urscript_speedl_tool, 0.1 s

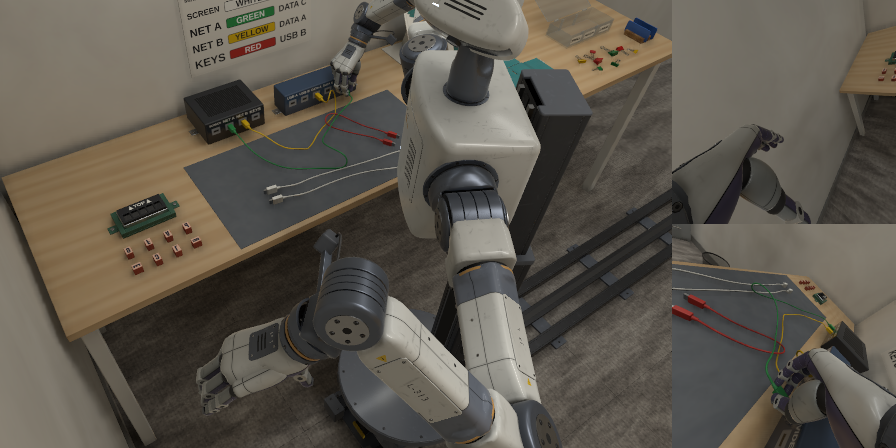R 77 1048 1485, 0 100 -2, -63 -2 -77, 6, tips 19 39 123, 25 62 126, 5 58 125, -10 43 56, -22 42 51. L -70 668 320, 0 100 0, 100 0 5, 96, tips 15 12 123, 21 -106 124, 4 -106 125, -13 -107 122, -28 -104 102. Base. Camera 1097, 3 75 66, 100 -4 0

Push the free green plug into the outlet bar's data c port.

speedl(in_tool([0.000, 0.000, 0.000, 0.00, 0.00, 0.00]), a=5) # right
rq_move(255) # right
set_thumb([0.000, 0.000, 0.000]) # right
set_index([0.000, 0.000, 0.000]) # right
set_middle([0.000, 0.000, 0.000]) # right
set_ring([0.000, 0.000, 0.000]) # right
set_little([0.000, 0.000, 0.000]) # right
speedl(in_tool([0.000, 0.000, 0.000, 0.00, 0.00, 0.00]), a=5) # left
rq_move(0) # left
set_thumb([0.000, 0.000, 0.000]) # left
set_index([0.000, 0.000, 0.000]) # left
set_middle([0.000, 0.000, 0.000]) # left
set_ring([0.000, 0.000, 0.000]) # left
set_little([0.000, 0.000, 0.000]) # left
set_base([0.000, 0.000, 0.00])
